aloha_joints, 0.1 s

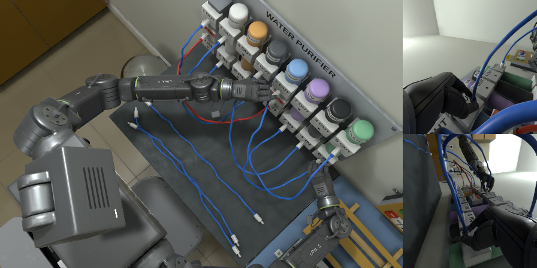R joints 25 36 -20 56 -50 62 41, 585 -272 148, 70 41 -59, -3 84 55, 1, tips 16 31 104, 13 51 105, 6 37 53, -8 36 47, -19 35 42. L joints 31 23 -47 94 -29 6 44, 582 -37 310, 76 -53 -38, -3 55 -83, 2, tips 14 -29 104, 14 -50 105, 6 -38 52, -9 -36 47, -19 -35 43. Torso joints 876. Base. Camera 184 -177 1286, 17 19 -97, 74 -67 0
[0.546, 0.403, -0.824, 1.633, -0.501, 0.105, 0.760, 0.03, 0.014, -0.029, 0.104, 0.014, -0.050, 0.105, 0.006, -0.038, 0.052, -0.009, -0.036, 0.047, -0.019, -0.035, 0.043, 0.435, 0.626, -0.357, 0.971, -0.873, 1.074, 0.721, 0.01, 0.016, 0.031, 0.104, 0.013, 0.051, 0.105, 0.006, 0.037, 0.053, -0.008, 0.036, 0.047, -0.019, 0.035, 0.042, 0.876, 0.000, 0.000, 0.000]

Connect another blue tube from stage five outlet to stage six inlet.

[0.556, 0.390, -0.822, 1.600, -0.499, 0.117, 0.760, 0.00, 0.018, -0.060, 0.087, 0.020, -0.019, 0.087, 0.006, -0.037, 0.053, -0.009, -0.036, 0.048, -0.018, -0.034, 0.043, 0.530, 0.580, -0.376, 0.818, -0.884, 1.144, 0.657, 0.00, 0.017, 0.062, 0.087, 0.020, 0.019, 0.087, 0.006, 0.037, 0.053, -0.008, 0.036, 0.047, -0.019, 0.035, 0.042, 0.876, 0.000, 0.000, 0.000]
